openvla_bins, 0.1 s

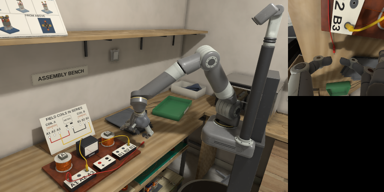R -18 232 1249, 3 78 62, -84 -32 45, 20, tips 0 -23 158, 30 125 157, 0 21 160, -30 124 157. Base. Camera 743, 5 -93 -36

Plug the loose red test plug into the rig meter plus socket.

129 130 128 130 128 126 34 128 128 128 128 128 128 128 128 128 128 128 128 128 128 128
